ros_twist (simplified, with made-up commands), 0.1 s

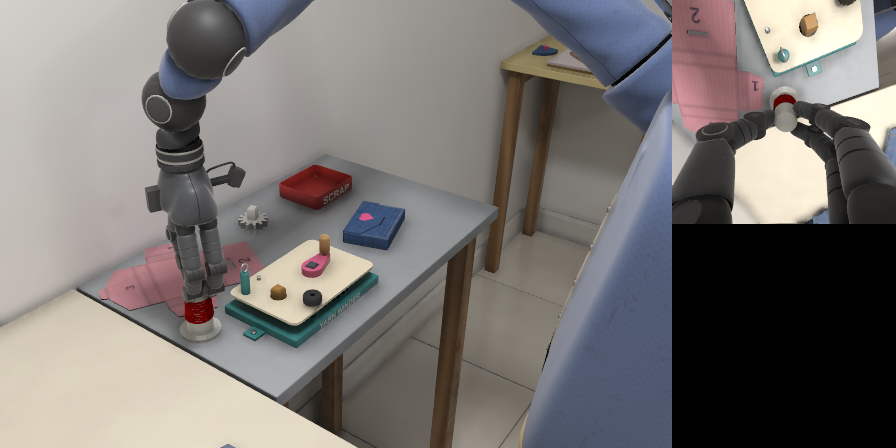R 625 242 88, 0 -1 -100, -90 44 0, 19, tips 0 -22 176, 15 21 178, -15 19 177. Camera -22 822 653, 50 -71 -49, -82 -58 1

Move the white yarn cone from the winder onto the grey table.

twist: {linear: {x: 0.000, y: 0.000, z: 0.000}, angular: {x: 0.00, y: 0.00, z: 0.00}}
gripper: {position: 0.020}
thumb: {thumb_x: 0.000, thumb_y: -0.052, thumb_z: 0.015}
index: {index_x: 0.000, index_y: 0.056, index_z: 0.010}
middle: {middle_x: 0.000, middle_y: 0.042, middle_z: 0.010}
